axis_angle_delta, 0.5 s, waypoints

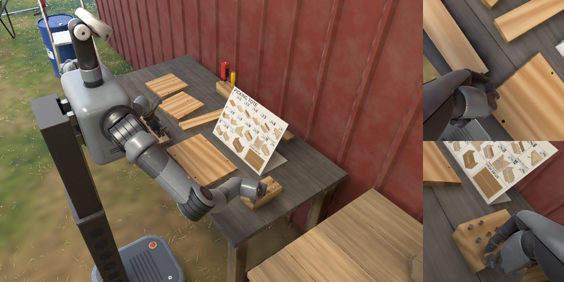R 546 -289 846, 3 2 -100, 86 52 4, 0, tips 16 37 124, 24 54 125, 6 44 66, -13 42 58. L 386 273 882, 24 -81 -54, -22 -59 78, 0, tips 35 -78 94, 29 -109 121, 6 -41 65, -13 -37 60. Base. Camera -112 -1044 2048, 38 65 -66, 86 -51 -1

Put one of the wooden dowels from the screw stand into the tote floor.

right position: 0.0 0.0 2.9; thumb: 0.2 0.7 -0.2; index: -0.1 -0.8 -0.3; middle: 0.0 0.1 -0.1; ring: 0.0 0.0 0.0
left position: 0.0 0.0 0.0; rotation: 0.47 -0.79 0.38 0.2; thumb: 0.0 0.0 0.0; index: 0.0 0.0 0.0; middle: 0.0 0.0 0.1; ring: 0.0 0.0 0.0
base: 0.0 0.0 0.0
